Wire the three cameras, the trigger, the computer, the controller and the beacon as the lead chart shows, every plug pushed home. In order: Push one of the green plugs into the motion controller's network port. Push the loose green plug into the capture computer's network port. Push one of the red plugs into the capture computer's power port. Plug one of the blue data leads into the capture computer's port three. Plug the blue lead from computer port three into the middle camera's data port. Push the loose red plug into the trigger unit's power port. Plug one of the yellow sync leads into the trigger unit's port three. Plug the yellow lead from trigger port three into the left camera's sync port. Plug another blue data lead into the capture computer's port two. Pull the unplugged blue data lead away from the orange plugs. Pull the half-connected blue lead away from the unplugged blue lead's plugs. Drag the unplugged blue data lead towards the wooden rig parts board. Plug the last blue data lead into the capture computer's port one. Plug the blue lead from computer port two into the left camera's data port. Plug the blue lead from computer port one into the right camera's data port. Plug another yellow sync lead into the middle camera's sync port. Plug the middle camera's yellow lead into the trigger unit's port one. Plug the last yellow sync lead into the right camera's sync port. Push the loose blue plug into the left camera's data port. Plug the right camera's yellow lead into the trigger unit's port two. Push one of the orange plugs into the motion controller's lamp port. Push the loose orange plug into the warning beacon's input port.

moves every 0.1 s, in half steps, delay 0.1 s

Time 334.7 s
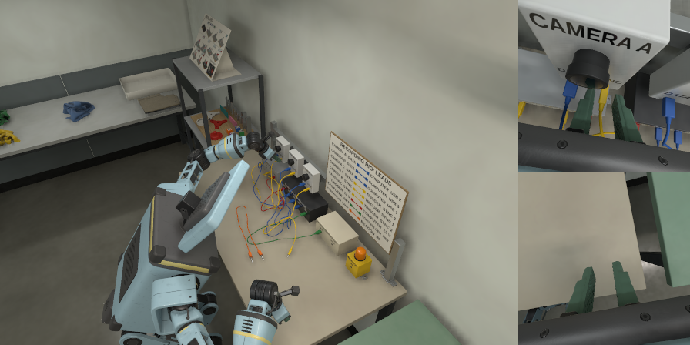C538 R510795417531594516545500411025e465768341 L513785638558577528544500410025e409770620

L469468485
L477478488
L489488493
hold
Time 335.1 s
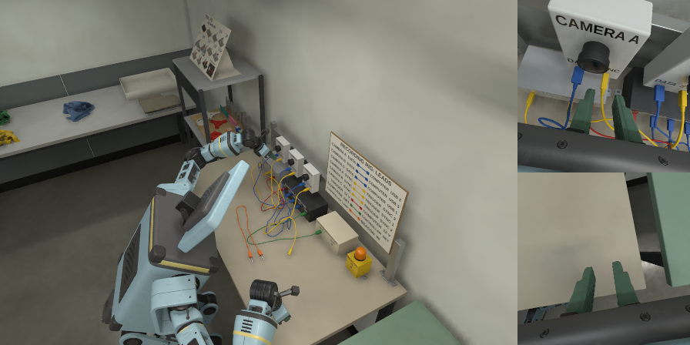C538 R510795417531594516545500411025e465768341 L508779635558576528544500410025e405768620

hold
L500500500
hold
L488500495
L470498486
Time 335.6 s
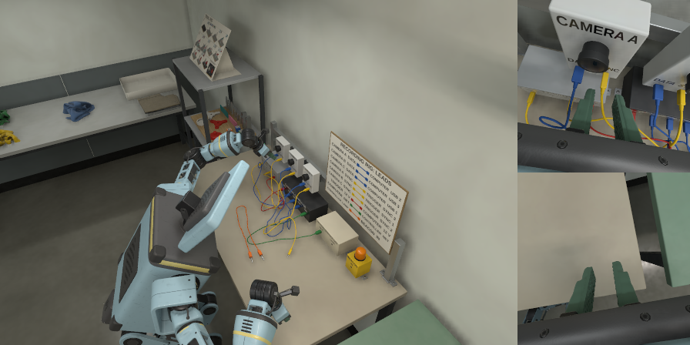C538 R510795417531594516545500411025e465768341 L507779635558577528544500410025e404768620

L444496474
L420496461
L405498450
L401496445500502500500
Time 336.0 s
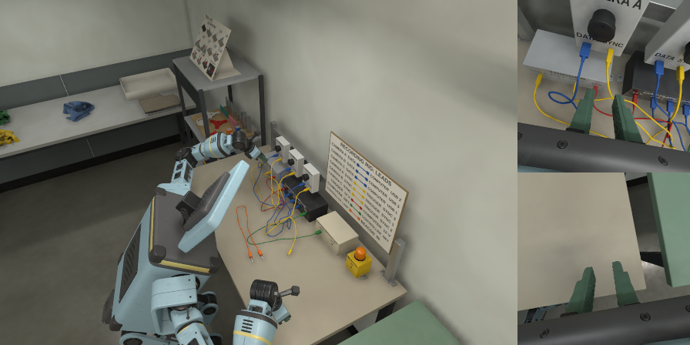C538 R510795417531594516545500411025e465768341 L491779627558576528544500410025e388766620

L417498439498512501500
L447500432498524501500e437494485
L483502430498534501500
L511504436498538501500
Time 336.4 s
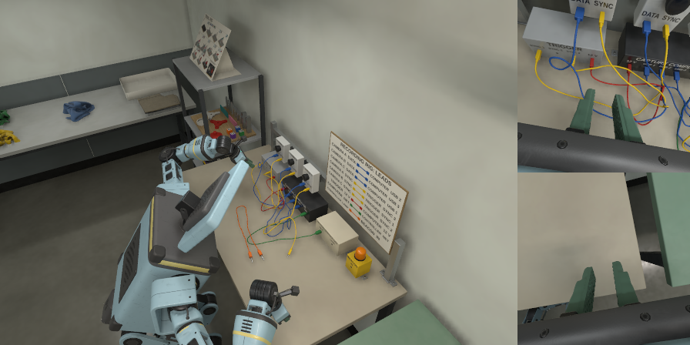C538 R510795417531594516545500411025e465767341 L479779614562576519530500405025e375764617

L526506441498540501500
L532504442500540500500
L530504443500540500500
L530504443500540500500
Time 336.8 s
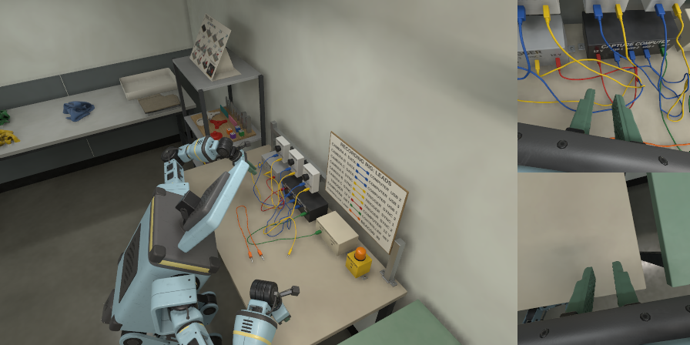C538 R510795417531594516545500411025e465767341 L485780601564577501501500400025e379764618

L530504443499540498500
L527504443499540498500
L527504443500540500500
L527504443500538500500
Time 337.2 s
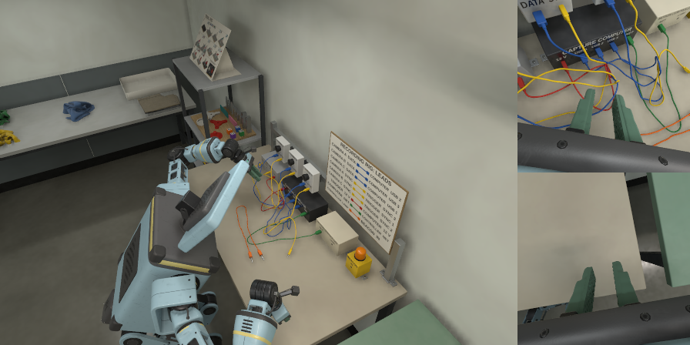C538 R510795417531594516545500411025e465767341 L491781589562577482472500404025e388766620

L527504443498538501500
L526504444498538501500
L526504444500540500500
L524504445499540498500
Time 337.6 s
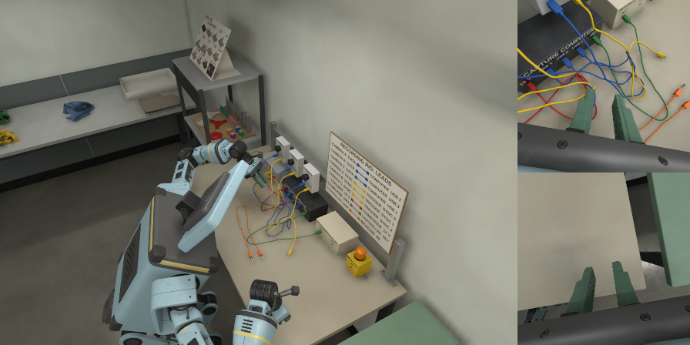C538 R510795417531594516545500411025e465767341 L495781578555577467449500414025e396767620

L524504445499538498500
L526504444500538500500e560506496
L527504443500540500500
L527504443500540500500
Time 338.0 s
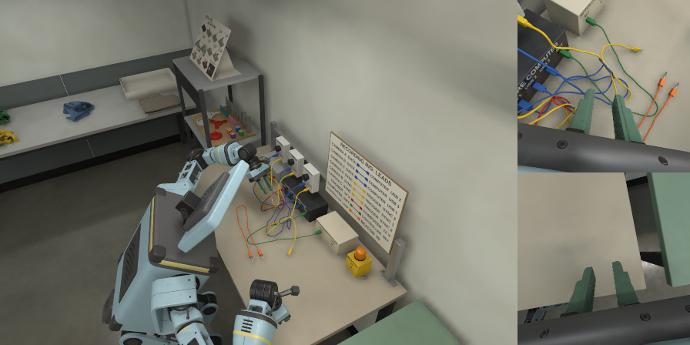C538 R510795417531594516545500411025e465768341 L501782564541577451423500436025e413769619

L526506444500538500500
L525506442500538500500
L525504442500538500500
L526504444500538500500
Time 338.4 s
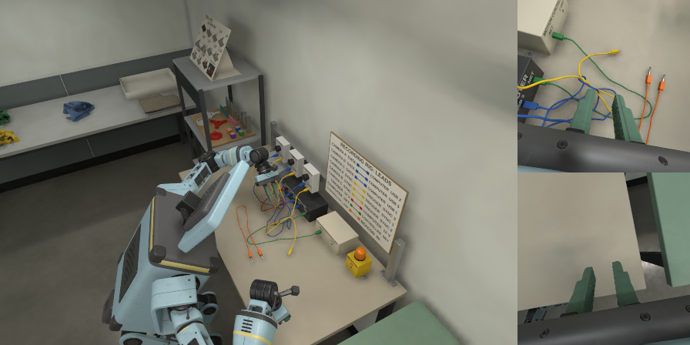C538 R510795417531594516545500411025e465768341 L507783552525577441408500460025e429772615

L527504445500538500500
L526504444500540500500e571500463
L526504444499540498500
L526504444499538498500
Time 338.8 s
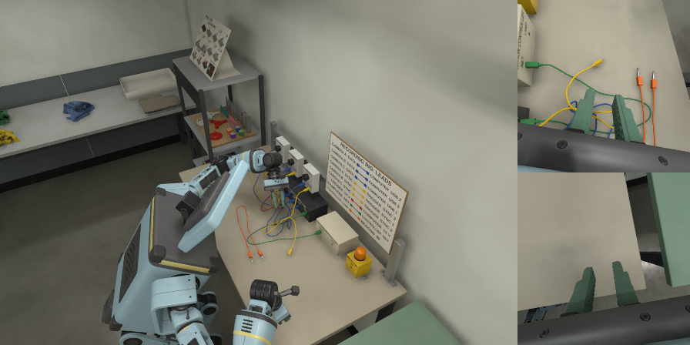C538 R510795417531594516545500411025e465767341 L512784540507577436401500489025e445772606

L524506445500538500500
L526504447500538500500
L526504447500538500500
L526504447500538500500
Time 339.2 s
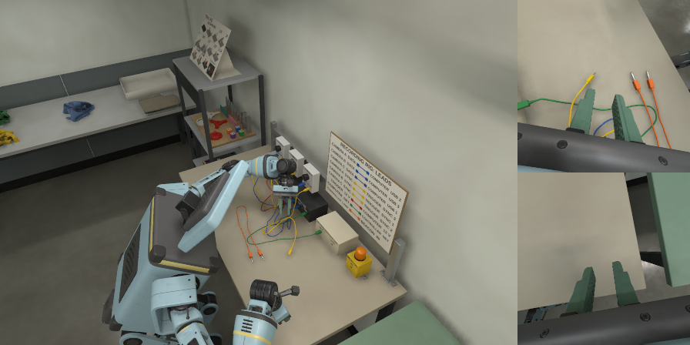C538 R510795417531594516545500411025e465767341 L517785529488576437402500518025e459773594

L524508448500538500500
L524512448500538500500e557484425
L522536455500534500500
L516572466502526499500
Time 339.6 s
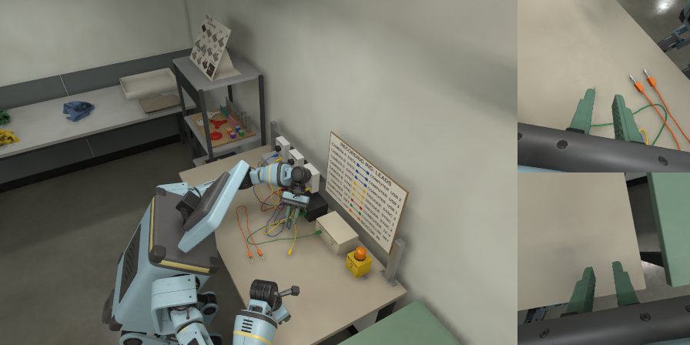C538 R510795417531594516545500411025e465768341 L522787519473576441409500542025e469771582

L510598481500514500500
L505606493500506500500
L500590500e491540505
L497560500
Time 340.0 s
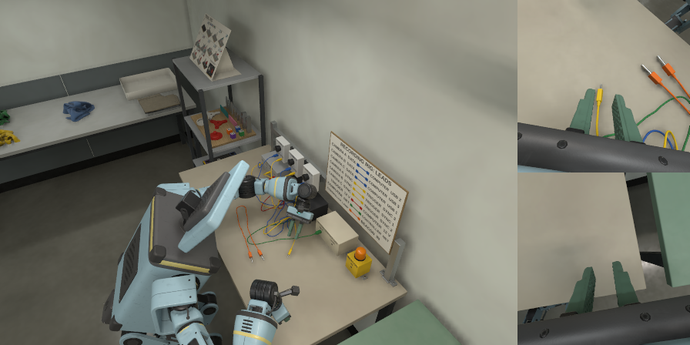C538 R510795417531594516545500411025e465768341 L524809515467576445414499551025e472781575

L500530500
L500512500
hold
hold
